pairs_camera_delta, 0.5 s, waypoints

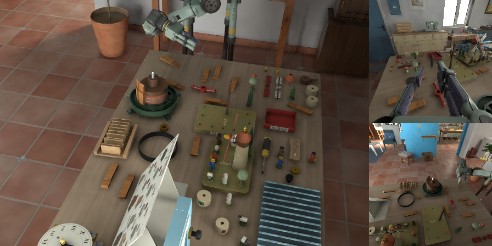R 48 -386 1982, 80 55 -22, -55 55 -63, 32. Base. Camera 1251, 2 -75 -66

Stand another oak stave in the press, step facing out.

position x=-1 y=-1 z=-1 rotation rx=+0.1 ry=-0.1 rz=+0.1 | base forward=+7 left=+85 turn_left=-4.2
